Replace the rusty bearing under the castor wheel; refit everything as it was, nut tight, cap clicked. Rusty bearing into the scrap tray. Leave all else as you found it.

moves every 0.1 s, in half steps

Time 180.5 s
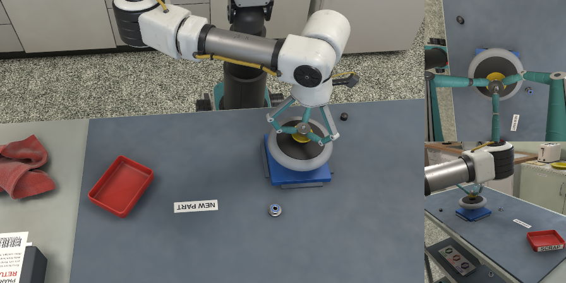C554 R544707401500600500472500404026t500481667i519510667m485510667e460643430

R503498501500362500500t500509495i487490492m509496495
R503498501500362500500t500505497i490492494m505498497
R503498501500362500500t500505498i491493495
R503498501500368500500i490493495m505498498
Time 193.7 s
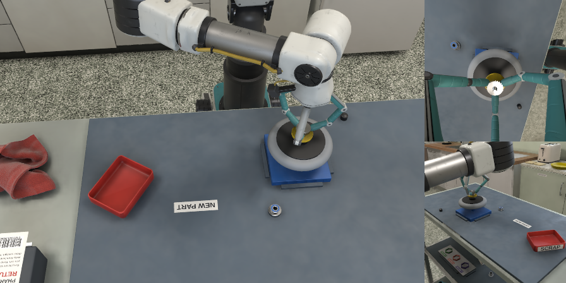C554 R545706401500600500525500597026t500480666i516510666m483510667e461637431

R502496504500358500500
R502496504500358500500i491494495m511494495
R504496503498358501500t500508496
R502496504498358501500
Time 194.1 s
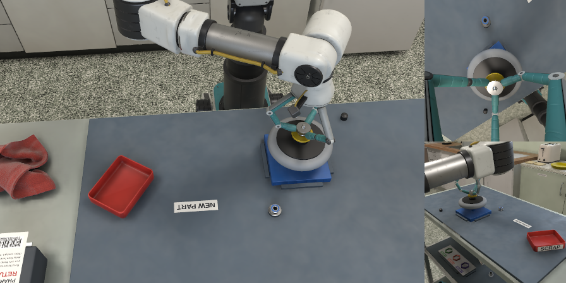C554 R545706401500600500448500586025t500480666i516510666m484510667e461639431

R502496504500358500500
R502496504500358500500
R502496504500358500500
R502496504499358498500
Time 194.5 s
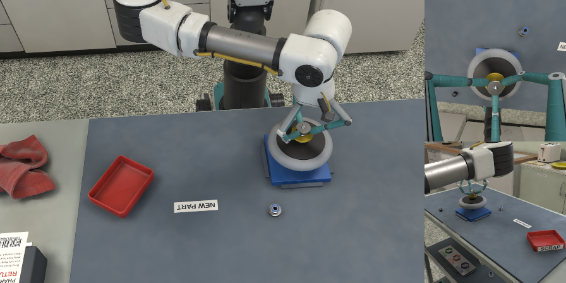C554 R544706401500600500403500523025t500480666i516510666m484510667e461640430

R502496504499358498500
R502496504500358500500
R502498504498358501500
R502498504498358501500
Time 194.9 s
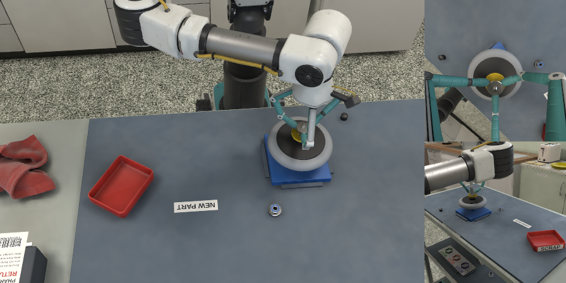C554 R545706401500600500416500446025t500481666i517510666m484510667e461642430

R502496504500358500500
R502496504500358500500
R502496504500358500500e497504499
R502496504500358500500
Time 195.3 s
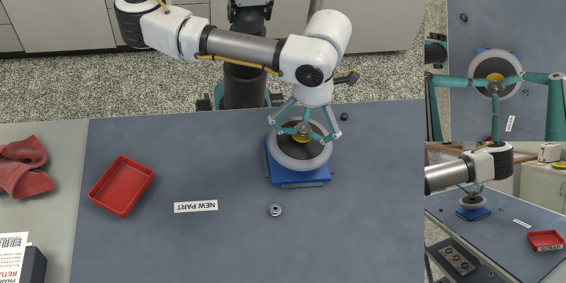C554 R545706401500600500480500402025t500481666i517510666m484510667e461643430

R502496504500358500500
R502496504500358500500
R502496504499358498500
R502498504500366500500
